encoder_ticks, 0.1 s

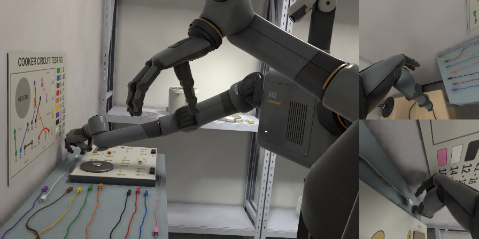R joints 32 53 -28 41 2 -45 39, 604 -737 39, -18 -61 -77, 86 -48 18, 14, tips 17 23 124, 25 64 125, 6 44 75, -13 40 67. L joints 64 71 -31 124 71 -97 60, 547 184 372, 0 0 -100, -100 0 0, 96, tips 17 13 122, 29 -106 123, 6 -107 125, -18 -107 121. Torso joints 689. Base. Camera 769 811 468, -37 -91 -17, -93 36 8
2415,2650,1724,2519,2069,1535,2487,14,17,23,124,25,64,125,6,44,75,-13,40,67,2771,2851,1696,3463,2858,944,2733,96,17,13,122,29,-106,123,6,-107,125,-18,-107,121,689,0,0,2048

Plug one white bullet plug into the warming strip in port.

2414,2651,1725,2520,2068,1536,2488,6,18,29,122,25,54,122,6,44,74,-13,40,66,2771,2851,1696,3463,2858,943,2733,96,17,13,122,29,-106,123,6,-107,125,-18,-107,121,689,0,0,2048
